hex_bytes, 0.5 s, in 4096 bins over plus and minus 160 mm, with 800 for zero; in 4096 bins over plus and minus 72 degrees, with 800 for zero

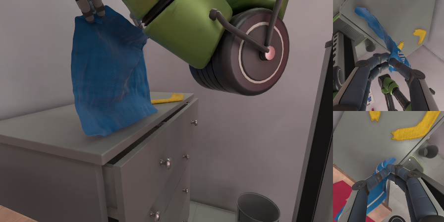R -60 -110 569, -14 98 17, 90 5 43, 0, tips 0 -9 145, 12 4 147, -12 3 147. L -138 -109 357, 16 78 60, -46 -48 75, 0, tips 0 10 146, 12 -6 148, -12 -5 147. Base. Camera 328, 0 24 97, 100 2 0

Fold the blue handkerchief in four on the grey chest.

A135D39B97C97537FFFFF800800800800800800800800800AB69B893099FA64849FFF800800800800800800800800800800800800
